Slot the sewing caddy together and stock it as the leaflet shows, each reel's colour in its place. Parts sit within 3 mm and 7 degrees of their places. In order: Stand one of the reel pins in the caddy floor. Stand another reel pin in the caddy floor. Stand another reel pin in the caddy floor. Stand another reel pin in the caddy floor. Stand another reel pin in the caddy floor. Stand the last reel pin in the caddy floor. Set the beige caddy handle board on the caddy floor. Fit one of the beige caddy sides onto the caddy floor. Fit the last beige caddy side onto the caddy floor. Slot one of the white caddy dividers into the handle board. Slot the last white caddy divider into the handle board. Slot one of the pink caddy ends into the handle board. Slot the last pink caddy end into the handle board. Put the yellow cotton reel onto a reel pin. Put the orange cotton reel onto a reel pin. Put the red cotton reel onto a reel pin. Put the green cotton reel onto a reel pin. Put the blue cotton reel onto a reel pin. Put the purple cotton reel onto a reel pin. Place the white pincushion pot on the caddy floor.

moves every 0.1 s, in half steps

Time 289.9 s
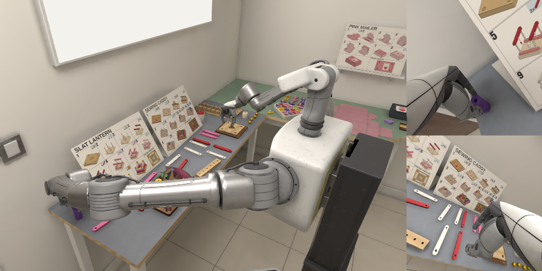C532 R537680573500600500427500569024t514523634i516579635m507547580r489543572e642607567 L371717454500600500586500449014t515472634i516431635m507453580r489457571e443629379

Lt503470489i505528488r500500497
L502486499t503467487i505531486m500500496r500500497
L502466499t503467487i505533485m500500497r500500497
L502450499t503468487m500500497r500500497
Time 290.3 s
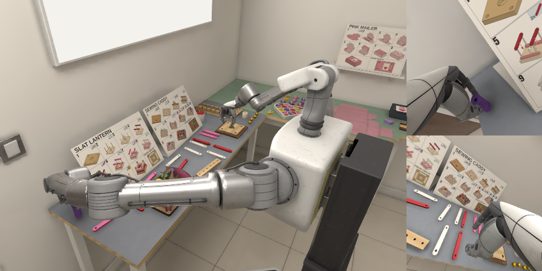C532 R537680573500600500427500569024t514523634i516579635m507547580r489543572e642607567 L371712453500600500586500449012t515470634i519431635m507453575r489457567e443628378

L502444499t503468488i503533485m500500497r500500497
L502456499t504468488m500500497r500500497
L502478499t503468487m500500497r500499497
Lt504468487m500500497r500499497
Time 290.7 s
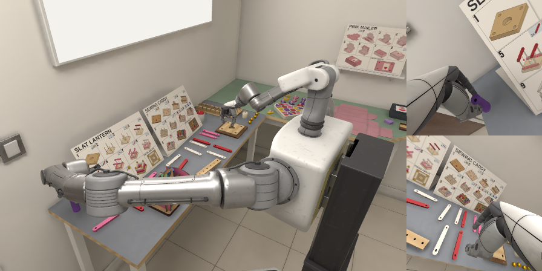C532 R537680573500600500427500569024t514523634i516579635m507547580r489543572e642607567 L372705453500600500586500449012t515470634i517432635m507453572r489456563e443623377

Lt504468488m500500497
Lt504468488m500499497r500499498
Lt504468488
Lr499502504
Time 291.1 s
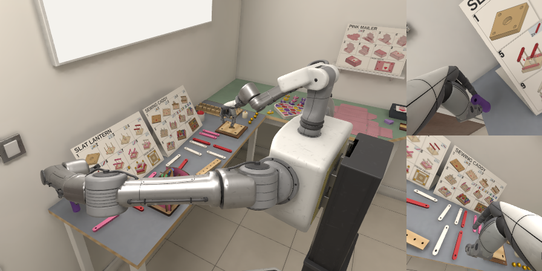C532 R537680573500600500427500569024t514523634i516579635m507547580r489543572e642607567 L371705453500600500586500449012t515470634i517432635m507452568r489455561e443623377

Lr499502504
Lr499502504
Lr500503503
hold
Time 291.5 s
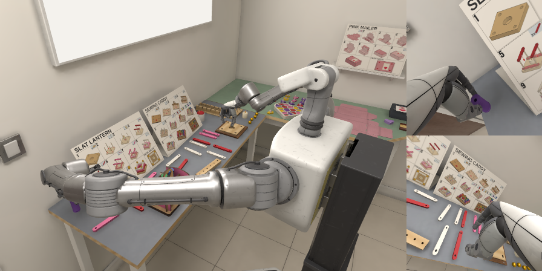C532 R537680573500600500427500569024t514523634i516579635m507547580r489543572e642607567 L371705453500600500586500449013t515470634i517432635m507452568r488458566e443623377

Lr501503502
Lr501503503
hold
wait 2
L525484509500502500500
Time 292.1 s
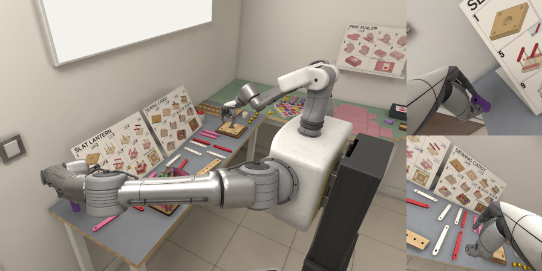C532 R537680573500600500427500569024t514523634i516579635m507547580r489543572e642607567 L371705453500600500586500449013t515470634i517432635m507452568r490463570e443623377

L548472521500504500500
L570460531500506500500e502454501
Re493496502 L585454537500508500500e504448499
L591450541500510500500e506448502
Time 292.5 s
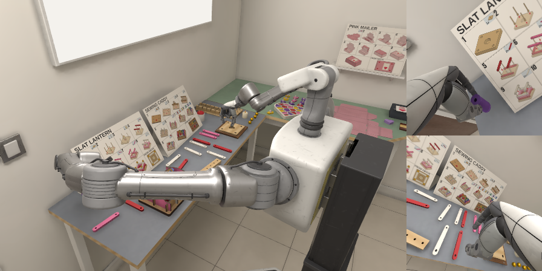C532 R537680573500600500427500569024t514523634i516579635m507547580r489543572e642607567 L385698460499600500584501446013t515470634i517432635m507452568r490463570e444613375

L593452541499510498500e504460507
L594454542499510498500e506462508
L593456541499508498500
L594456542499508498500
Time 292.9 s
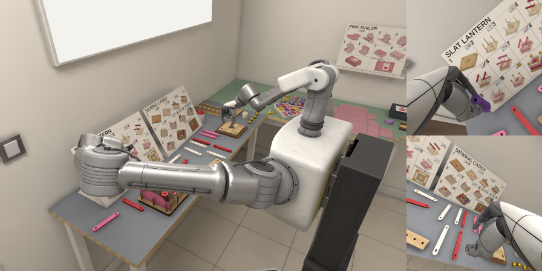C532 R537680573500600500427500569024t514523634i516579635m507547580r489543572e642607567 L405688469500600500580500440013t515470634i517432635m507452568r490463570e446603375

L596458542501510498500
L596460542500510500500
L594462542498508499500
L596466542499508498500
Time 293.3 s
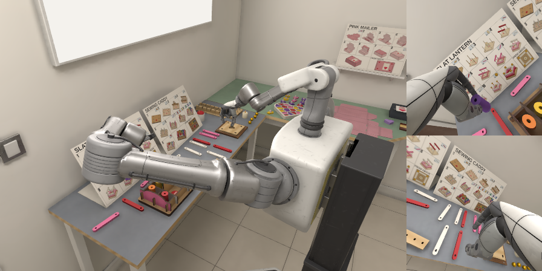C532 R537680573500600500427500569024t514523634i516579635m507547580r489543572e642607567 L425680478499600500576501435013t515470634i517432635m507452568r490463570e447597380

L596470542499510498500
L596472542500510500500e505476551
L598476543500510500500e507476558
L600482543501510498500
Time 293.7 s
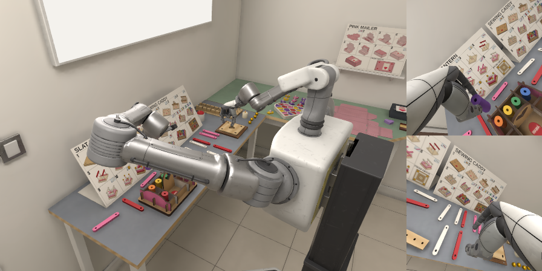C532 R537680573500600500427500569024t514523634i516579635m507547580r489543572e642606567 L444675486499600500572500430013t515470634i517432635m507452568r490463570e448591390

L600490543501508498500
L598500543500508500500
L596514542498510499500
L589536538499510498500
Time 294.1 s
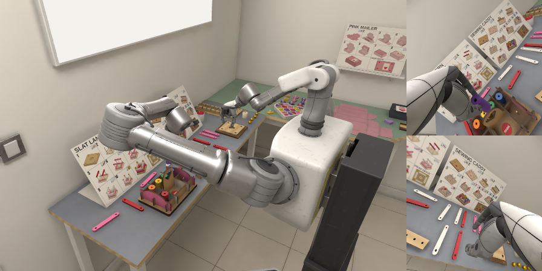C532 R537680573500600500427500569024t514523634i516579635m507547580r489543572e642606567 L468675497500600499566500425012t515470634i517432635m507452568r490463570e450590405

L576558533501508498500
L552578522502508501500e505546566
L530588510502508501500e502552548
L514580502
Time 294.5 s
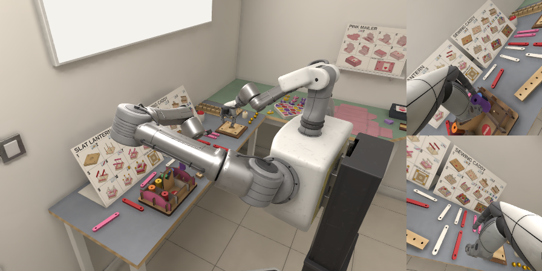C532 R537680574500600500427500569024t514523634i516579635m507547580r489543572e642607567 L480688503500600499562500422012t515470634i517432635m507452568r490463570e452599419

L503560497501502498500
L501530496
L501508496
hold
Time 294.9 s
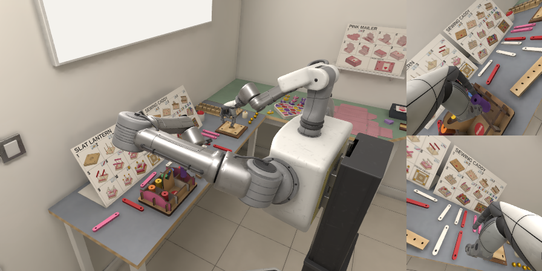C532 R537680573500600500427500569024t514523634i516579635m507547580r489543572e642607567 L481699503501600499561499421012t515470634i517432635m507452568r490463570e451605421

hold
L499498498
hold
L497498497
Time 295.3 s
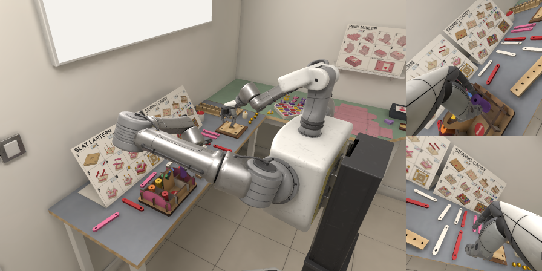C532 R537680574500600500427500569024t514523634i516579635m507547580r489543572e642607567 L481699503501600499561499421012t515470634i517432635m507452568r490463570e451605421

L497500495
hold
hold
hold
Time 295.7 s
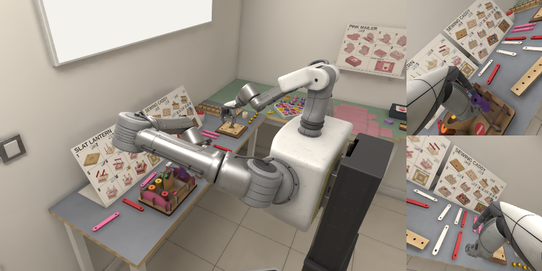C532 R537680573500600500427500569024t514523634i516579635m507547580r489543572e642607567 L480699503501600499561499421012t515470634i517432635m507452568r490463570e451605421

L501508496501500502500
L503518497
L503518497
L501512496
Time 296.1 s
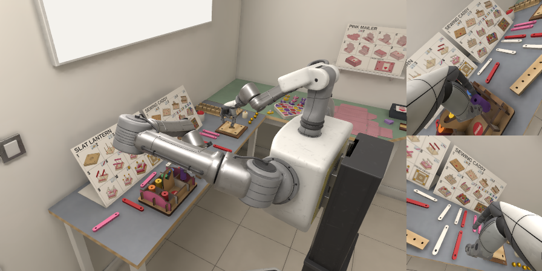C532 R537680574500600500427500569024t514523634i516579635m507547580r489543572e642607567 L480703503500600500561500421012t515470634i517432635m507452568r490463570e451607422

L501506496
hold
hold
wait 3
L502498499
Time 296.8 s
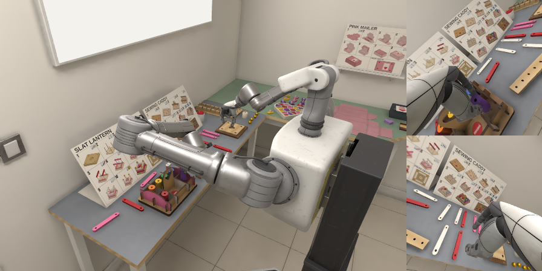C532 R537680573500600500427500569024t514523634i516579635m507547580r489543572e642607567 L480703503500600500561500421012t515470634i517432635m507452568r490463570e451608422

hold
hold
hold
L501508496
L501520496
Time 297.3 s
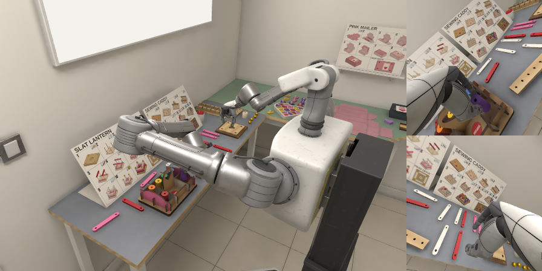C532 R537680573500600500427500569024t514523634i516579635m507547580r489543572e642607567 L481704503500600500561500421012t515470634i517432635m507452568r490463570e451609422

L501532496
L501536498
L501532498
L501524496
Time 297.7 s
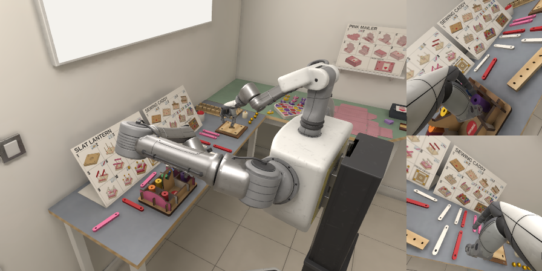C532 R537680574500600500427500569024t514523634i516579635m507547580r489543572e642607567 L481711503500600500561500421012t515470634i517432635m507452568r490463570e451614424

L501510496
L501502496
hold
hold
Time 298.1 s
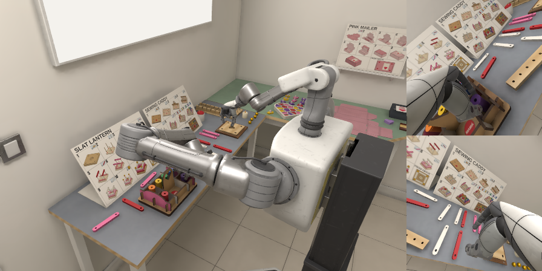C532 R537680573500600500427500569024t514523634i516579635m507547580r489543572e642607567 L481713503500600500561500421013t515470634i517432635m507452568r490463570e451615424

Lt505476492i504525490r500502502
Lt501492498i501509498r500501501
Lt500501500i499500500r500499499
Li499499500
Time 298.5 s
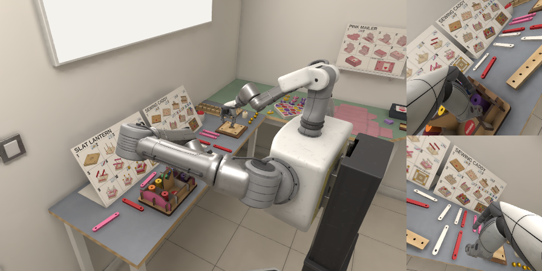C532 R537680573500600500427500569024t514523634i516579635m507547580r489543572e642607567 L481713503500600500561500421015t515472634i518431636m507452568r490463571e451615424

Li500499500
Lt500500499
Lt500502500i500498500
Lt499506500i499493499m500501503r500498501
Lt499506500i499492499m500501507r500497501
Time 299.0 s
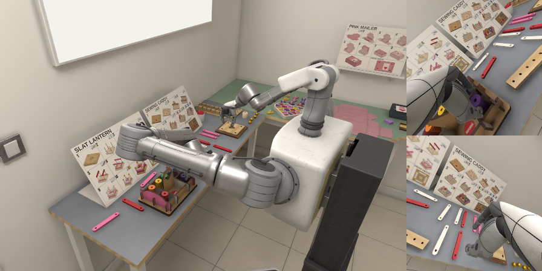C532 R537680573500600500427500569024t514523634i516579635m507547580r489543572e642607567 L481713503500600500561500421018t515474634i517428636m507452568r490462570e451615424

Lt499503500i499495500m500502508r500496501
Lm500500507r500497501
Lm500500505
Lr500499501
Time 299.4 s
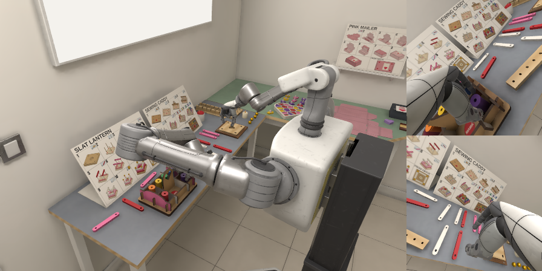C532 R537680573500600500427500569024t514523634i516579635m507547580r489543572e642607567 L481713503500600500561500421025t514478634i516421635m507453578r490458571e451615424

hold
hold
L501472498m500500501
L501444498
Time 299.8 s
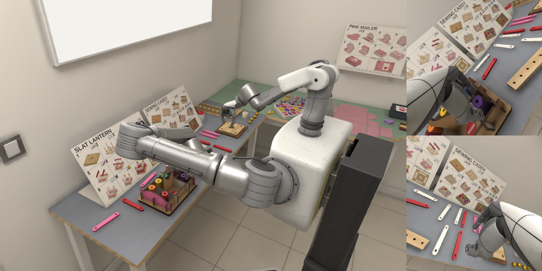C532 R537680574500600500427500569024t514523634i516579635m507547580r489543572e642607567 L481709503500600500561500421025t514478634i516421635m507453580r490457572e451614424

L501420498
L501410496
L501420496
L501442496
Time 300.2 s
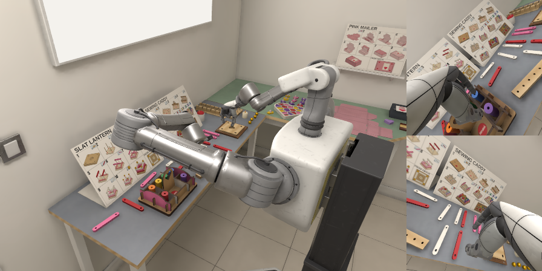C532 R537680573500600500427500569024t514523634i516579635m507547580r489543572e642607567 L481692503500600500561500421025t514478634i516421635m507453580r490457572e451602419

L501468498
hold
hold
hold
hold
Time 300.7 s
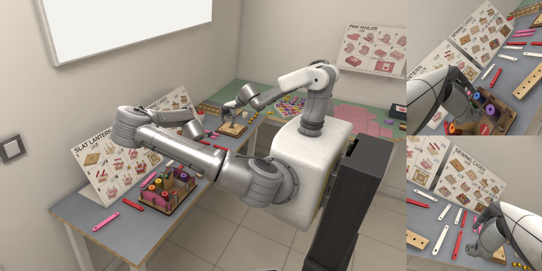C532 R537680573500600500427500569024t514523634i516579635m507547580r489543572e642607567 L481690503500600500561500421025t514478634i516421635m507453580r490457572e452599418

hold
L501498498 B500498500
B501494500
B503487500
B504480500
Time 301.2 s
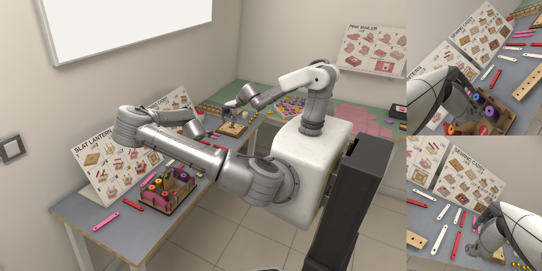C532 R538680575500600500427500569024t514523634i516579635m507547580r489543572e644607570 L482690505500600500561500421025t514478634i516421635m507453580r490457572e453599421

B505474501
B507468501
B508461501
B509456501
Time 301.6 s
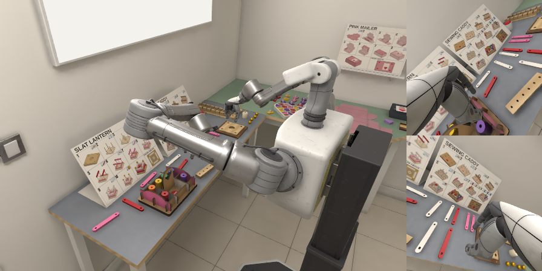C532 R543680586500600500427500569024t514523634i516579635m507547580r489543572e649607582 L487690515500600500561500421025t514478634i516421635m507453580r490457572e459599433

B510451501
B511447500
B512443501
B513440501
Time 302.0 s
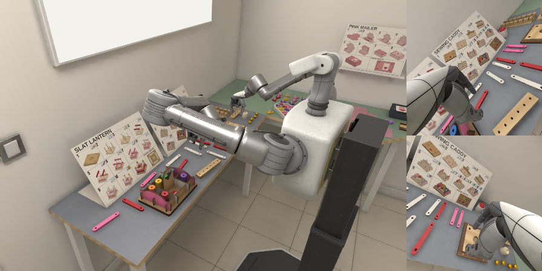C532 R553680606500600500427500568024t514523634i516579635m507547580r489543572e659607603 L497690535500600500561500421025t514478634i516421635m507453580r490457572e469599454

B513437501
B513435501
B514434502
B514433501
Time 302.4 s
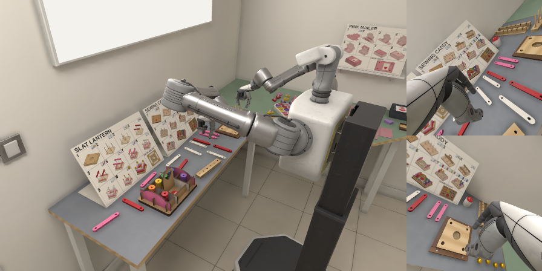C532 R566680635500600500427500568024t514523634i516579635m507547580r489543572e671607629 L511690564500600500562500421025t514478634i516421635m507453580r490457572e482599479

B514433501
B513434501
B513436501
B513438501
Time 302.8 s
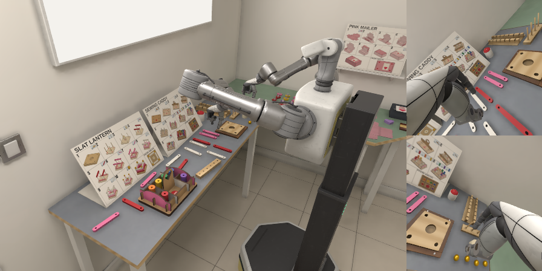C532 R579680661500600500427500568024t514523634i516579635m507547580r489543572e684607656 L523690590500600500562500421025t514478634i516421635m507453580r490457572e495599505

B512441501
B511444501
B511449501
B510453501
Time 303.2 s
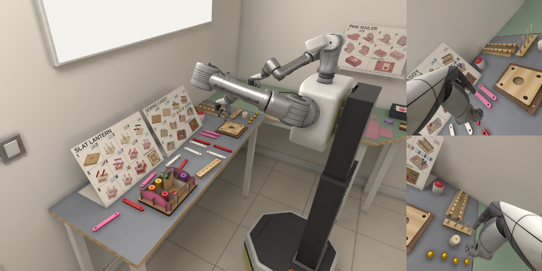C532 R589680684500600500426500568024t514523634i516579635m507547580r489543572e694607679 L534690612500600500562500422025t514478634i516421635m507453580r490457572e506599527

B509458501
B507464501
B506470501
B505477500
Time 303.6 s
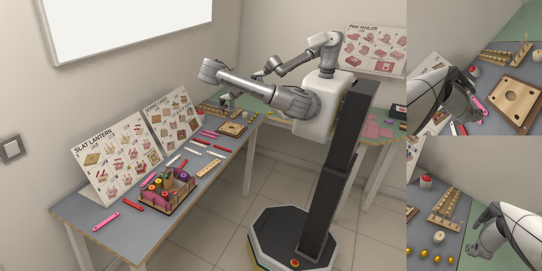C532 R596680698500600500426500567024t514523634i516579635m507547580r489543572e701607694 L541690627500600500562500422025t514478634i516421635m507453580r490457572e513599541

B504483500
B502490500
hold
hold
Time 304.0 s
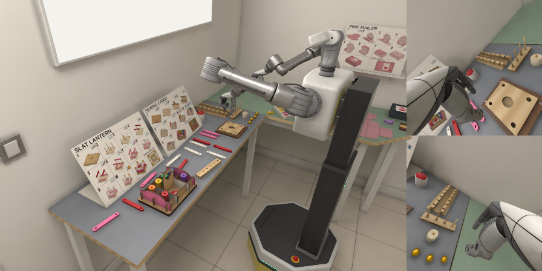C532 R598680703500600500426500567024t514523634i516579635m507547580r489543572e703607698 L543690631500600500562500422025t514478634i516421635m507453580r490457572e515599546

L499498498i500499500
L486502515t499504500i500496500
L470506535t499507500i500492500
L451508551t498510500i500490500
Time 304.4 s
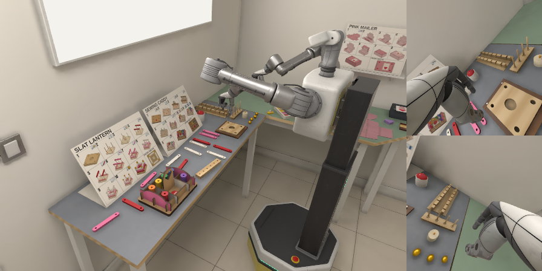C532 R598680703500600500426500567024t514523634i516579635m507547580r489543572e703607698 L539691635500600500562500422030t513481634i516417635m507453580r490457572e515601548

L438510560t498511500i500489500
L433512565t498510500i500490500
L433512565502498501500
L435512566
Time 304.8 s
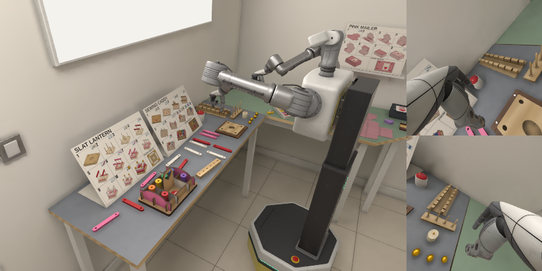C532 R598680703500600500426500567024t514523634i516579635m507547580r489543572e703607698 L525694649500600499563499422049t511493634i516404636m507453580r490457572e517606554

L434514567
L433518567
L433520567
L436522564
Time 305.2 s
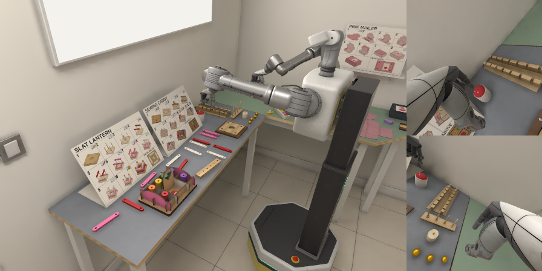C532 R598680703500600500426500567024t514523634i516579635m507547580r489543572e703607698 L511698665500600499563499422050t511495634i516403636m507453580r490457572e520616563

L441522559
L455524544
L471522530504498501500
L486514513
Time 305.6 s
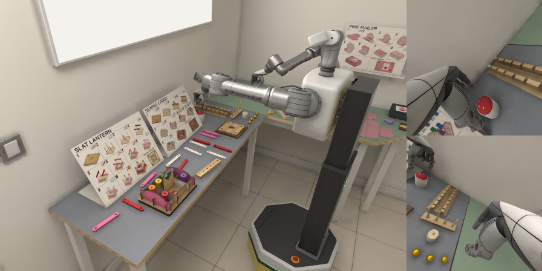C532 R598680703500600500426500567024t514523634i516579635m507547580r489543572e703607698 L501703675501600499563499423050t511495634i516403636m507453580r490457572e526627572

hold
hold
hold
L501498498
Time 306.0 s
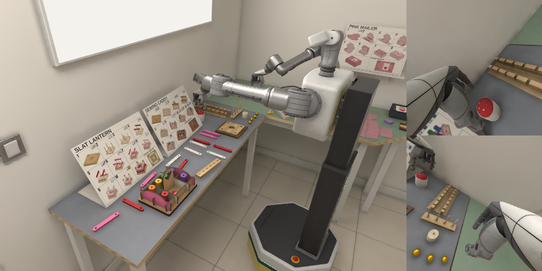C532 R598680703500600500426500567024t514523634i516579635m507547580r489543572e703607698 L500704676500600500564500423050t511495634i516403636m507453580r490457572e526628573

hold
L501508496
L501526496
L501540496
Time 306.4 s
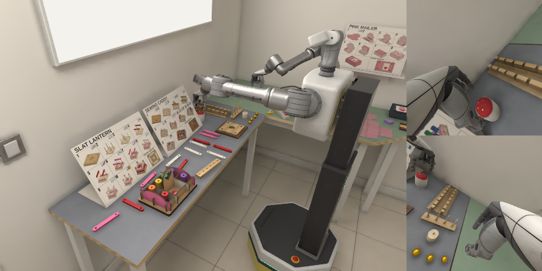C532 R598680703500600500426500567024t514523634i516579635m507547580r489543572e703607698 L500707676500600500563500423050t511495634i516403636m507453580r490457572e527630573

L502546494
L503542497
L501536496
L501524496
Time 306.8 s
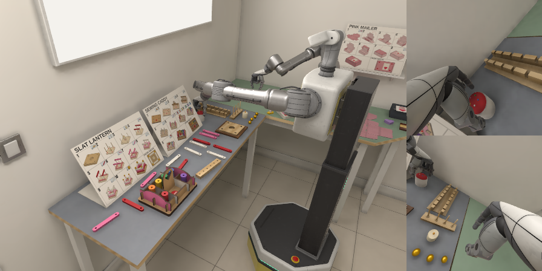C532 R598680703500600500426500567024t514523634i516579635m507547580r489543572e703607698 L500716676500600500564500423050t511495634i516403636m507453580r490457572e529636575

hold
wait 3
Lt500499500i500501500
Lt501496500i500504500
hold
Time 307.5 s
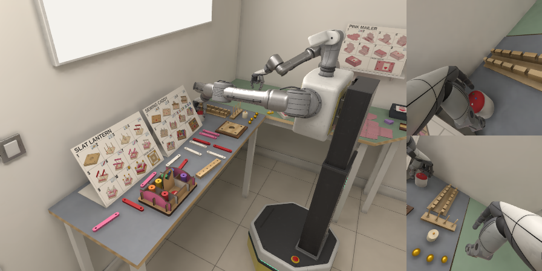C532 R598680703500600500426500567024t514523634i516579635m507547580r489543572e703607698 L500718676500600500564500423048t511493634i516405636m507453580r490457572e529637575

Lt501496500i500505500
Lt501496500i500505500
Lt501496500i500505500
Lt501496500i500505500
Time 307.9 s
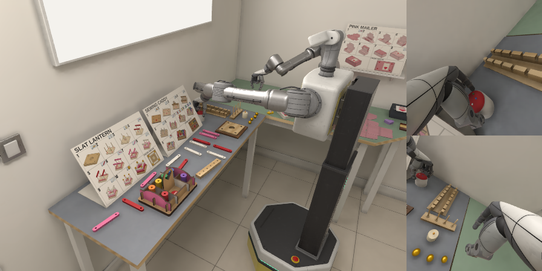C532 R598680703500600500426500567024t514523634i516579635m507547580r489543572e703607698 L500718676500600500564500423040t512488634i516411636m507453580r490457572e529637575

Li500505500
Lt501497500i500505500
Li500505500
Lt500502500i500501500
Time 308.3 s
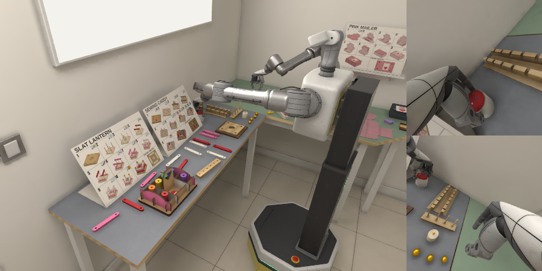C532 R598680703500600500426500567024t514523634i516579635m507547580r489543572e703607698 L500718676500600500564500423035t513486634i516416636m507453580r490457572e529637575

Lt500494500i501508499m500500499r500499498
Lt501485499i502515498m500500496r500500497
Lt501480497i502519496r500500497
Lt501480497m500500496r500500497
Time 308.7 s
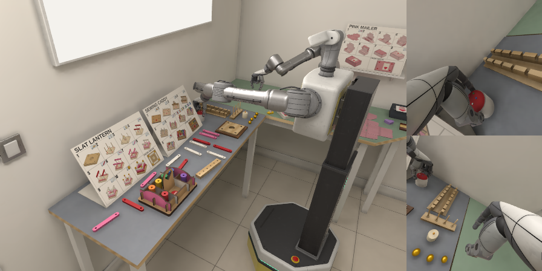C532 R598680703500600500426500567024t514523634i516579635m507547580r489543572e703607698 L500718676500600500564500423033t513485634i517419635m507453577r490457569e529637575

Lt501478497i501520496m500500497r500500497
L501496496t501479497m500500497r500500497
L501484496t502479497i502520496m500500497r500500497
L501470496t501479497m500500497r500499497
